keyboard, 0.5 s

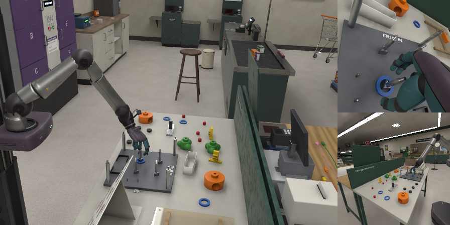R -121 887 1491, 0 100 1, 80 1 -60, 58, tips 15 10 124, 24 83 126, 6 83 125, -10 41 62, -22 40 56. Base. Camera 964, 1 40 91, 100 -4 0

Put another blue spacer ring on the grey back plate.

> a10 r44 w66 x1 thumb 0 2 0 ring 0 -1 2 little 0 0 3
